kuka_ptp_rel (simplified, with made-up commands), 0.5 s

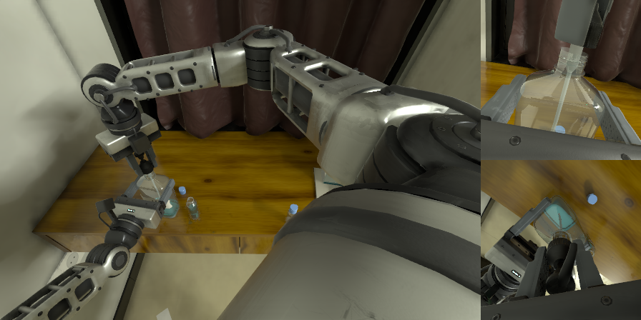R joints 89 34 -96 85 -90 83 -131, 501 -159 968, 0 0 -100, 5 -100 0, 30. L joints 52 7 -98 64 80 27 161, 507 -165 896, 53 -85 0, -85 -53 0, 82. Torso joints 462. Base. Head -48 45. Camera 95 -60 1338, 47 -52 -71, -74 -67 0

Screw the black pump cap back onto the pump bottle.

R: PTP_REL {A1 -0.69, A2 0.07, A3 -0.31, A4 0.18, A5 -0.54, A6 -0.74, A7 0.18}
R: GRIP(19.9)
L: GRIP(70.6)
